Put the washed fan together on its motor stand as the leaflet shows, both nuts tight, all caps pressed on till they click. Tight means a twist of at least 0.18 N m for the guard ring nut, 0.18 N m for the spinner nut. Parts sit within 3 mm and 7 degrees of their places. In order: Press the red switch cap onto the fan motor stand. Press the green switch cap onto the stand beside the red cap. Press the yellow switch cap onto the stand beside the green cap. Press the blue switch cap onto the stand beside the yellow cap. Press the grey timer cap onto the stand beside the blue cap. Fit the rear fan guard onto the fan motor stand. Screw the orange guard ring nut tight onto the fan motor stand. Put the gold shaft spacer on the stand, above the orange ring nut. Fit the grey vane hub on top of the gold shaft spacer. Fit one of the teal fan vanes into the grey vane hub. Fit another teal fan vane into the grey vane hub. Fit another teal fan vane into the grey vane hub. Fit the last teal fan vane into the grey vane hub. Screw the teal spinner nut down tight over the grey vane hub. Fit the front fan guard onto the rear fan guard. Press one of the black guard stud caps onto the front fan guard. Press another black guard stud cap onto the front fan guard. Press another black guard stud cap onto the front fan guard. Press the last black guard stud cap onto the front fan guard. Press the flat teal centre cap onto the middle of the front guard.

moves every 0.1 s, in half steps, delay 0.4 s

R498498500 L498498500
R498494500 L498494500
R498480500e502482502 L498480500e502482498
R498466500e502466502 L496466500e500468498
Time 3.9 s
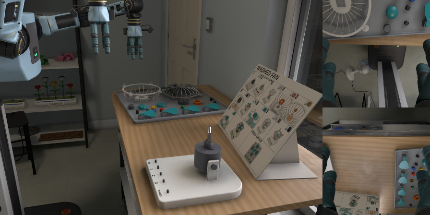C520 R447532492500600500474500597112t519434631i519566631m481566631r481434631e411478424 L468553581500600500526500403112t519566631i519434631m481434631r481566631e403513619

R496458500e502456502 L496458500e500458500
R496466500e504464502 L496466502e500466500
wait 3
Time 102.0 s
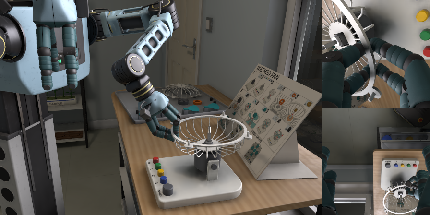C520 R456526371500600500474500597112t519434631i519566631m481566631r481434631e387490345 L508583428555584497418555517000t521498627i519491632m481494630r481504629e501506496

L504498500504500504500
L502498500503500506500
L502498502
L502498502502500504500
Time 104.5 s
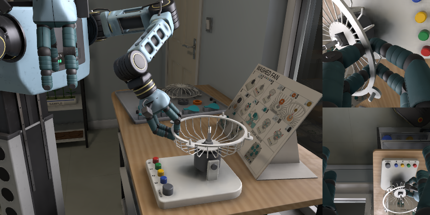C520 R456526371500600500474500597112t519434631i519566631m481566631r481434631e387490345 L508582427552586498415551514000t521498627i519490632m481494630r481504629e501506496

L502498500502500502500
L502496500504500504500
L502496502503500506500
L502496502504500504500
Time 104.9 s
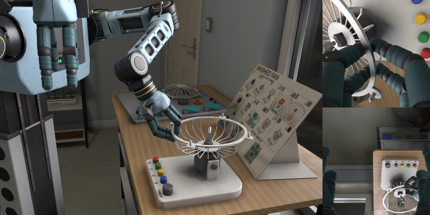C520 R456526371500600500474500597112t519434631i519566631m481566631r481434631e387490345 L508583427551586498415551514000t521498627i519491632m481495630r481504629e501507496

hold
hold
L500498502500500500500
hold
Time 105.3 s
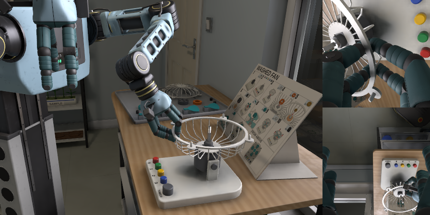C520 R456526371500600500474500597112t519434631i519566631m481566631r481434631e387490345 L509583427549587499414549515000t521498627i519491632m481495630r481504629e501507496

hold
L498500504500500500500t498483488i500536473
Lt498493495i500526483m500521486r500481487
Lt498513502i500502496m500497498r500504499
Lt498524504i500483499m500479501r500522502
Lt499524504i500480500m500477502r500524502
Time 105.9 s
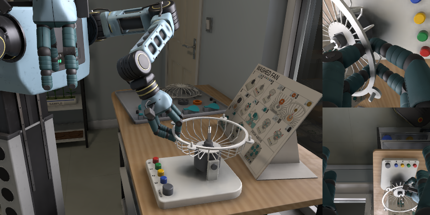C520 R456526371500600500474500597112t519434631i519566631m481566631r481434631e387490345 L509583427548588500413548515000t521498627i519491632m481495630r481504629e501507496

Lt498524502i500477501r500524502
Lt499512501i500489501r500511501
L500498502t499505500i500496500m500496500
L500494502
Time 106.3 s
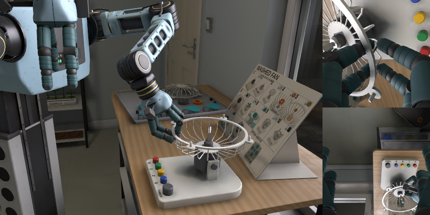C520 R456526371500600500474500597112t519434631i519566631m481566631r481434631e387490345 L509583427548588500413548515012t520513630i519486630m481486630r481514630e501507496

L500470502i500501500r500499500
L500438504
L499394506500496500500
L503366514500490502500
